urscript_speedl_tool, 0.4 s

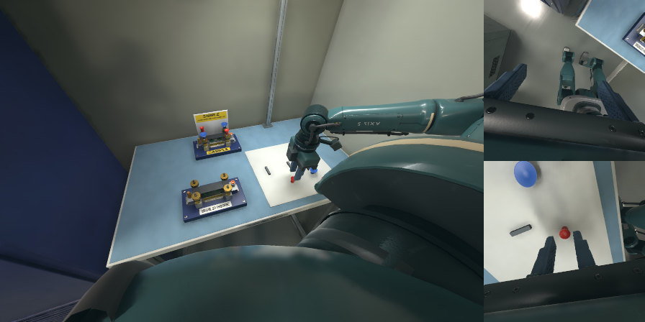R 186 429 363, 0 100 -1, 15 -1 -99, 28. L -332 142 20, 0 100 0, 82 0 57, 110. Base. Head -34 46. Camera 478, 0 71 70, 100 0 0

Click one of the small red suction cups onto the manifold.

speedl(in_tool([0.001, 0.000, 0.004, 0.00, 0.01, -0.01]), a=5) # right
rq_move(190) # right
speedl(in_tool([0.000, 0.000, 0.000, 0.00, 0.00, 0.00]), a=5) # left
rq_move(0) # left
set_base([0.000, 0.000, 0.000])
set_head([0.00, 0.00])
